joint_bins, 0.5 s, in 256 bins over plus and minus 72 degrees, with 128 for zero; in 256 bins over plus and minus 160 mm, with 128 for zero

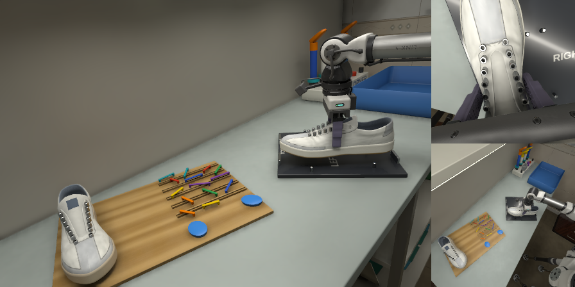R joints 101 93 -90 106 -87 89 -30, 568 -364 888, 1 0 -100, 57 -82 1, 63. Torso joints 614. Base. Camera 261 297 1212, 71 -58 -40, -67 -72 -14

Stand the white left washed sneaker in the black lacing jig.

128 125 125 128 124 126 127 126 124 128 128 128
